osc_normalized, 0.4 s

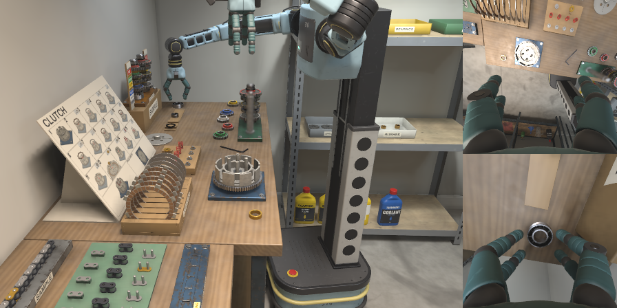R 598 -319 51, -1 1 -100, 100 6 -1, 48, tips 19 -32 131, 19 32 131, -19 32 131, -19 -32 131. L 404 380 386, 0 0 -100, 0 -100 0, 112, tips 19 66 131, 19 -66 131, -19 -66 131, -19 66 131. Base. Camera 545 1430 561, -10 -90 -42, -99 11 0

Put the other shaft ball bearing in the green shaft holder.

[0.001, 0.006, 0.001, 0.000, 0.000, 0.000, 0.13, 0.000, 0.000, 0.000, 0.000, 0.000, 0.000, 0.000, 0.000, 0.000, 0.000, 0.000, 0.000, 0.000, 0.000, 0.000, 0.000, 0.000, 0.000, -1.00, 0.000, 0.000, 0.000, 0.000, 0.000, 0.000, 0.000, 0.000, 0.000, 0.000, 0.000, 0.000, 0.000, 0.000, 0.000]
